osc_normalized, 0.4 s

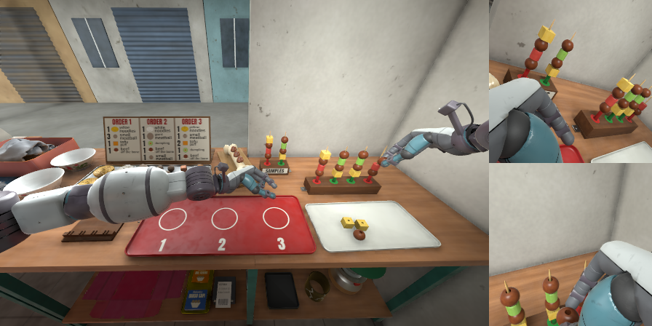R 769 -373 218, 22 45 -87, 90 -44 0, 8, tips 22 38 153, 24 78 154, 9 55 78. L 680 -5 106, -7 -89 -44, -100 6 3, 16, tips 21 -32 153, 23 -83 155, 8 -54 92. Base. Head 10 34. Camera 240 15 510, 82 14 -56, 17 -98 0

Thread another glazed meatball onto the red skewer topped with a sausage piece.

[0.377, -0.328, 0.178, -0.006, 0.003, -0.057, 1.00, 0.000, 0.000, 0.000, 0.000, 0.000, 0.000, 0.000, 0.000, 0.000, 0.000, 0.000, 0.000, 0.000, 0.000, 0.000, 0.73, 0.000, 0.000, 0.000, 0.000, 0.000, 0.000, 0.000, 0.000, 0.000, 0.000, 0.000, 0.000, 0.000, 0.000]
